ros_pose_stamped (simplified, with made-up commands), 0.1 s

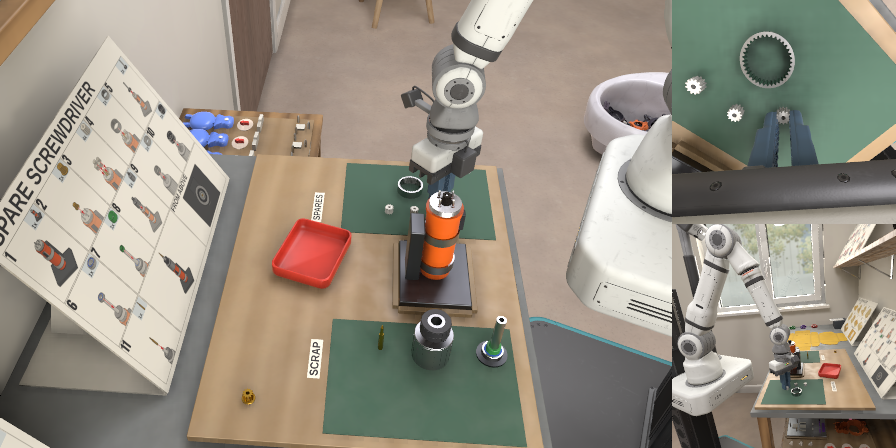R 388 129 31, 0 0 -100, -39 -92 0, 10. Camera 201 911 734, 31 -65 -70, -90 -43 1
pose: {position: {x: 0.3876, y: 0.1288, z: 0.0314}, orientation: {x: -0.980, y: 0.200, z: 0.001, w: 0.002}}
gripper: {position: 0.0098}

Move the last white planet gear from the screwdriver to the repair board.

pose: {position: {x: 0.3877, y: 0.1289, z: 0.0292}, orientation: {x: -0.980, y: 0.200, z: 0.002, w: 0.002}}
gripper: {position: 0.0000}
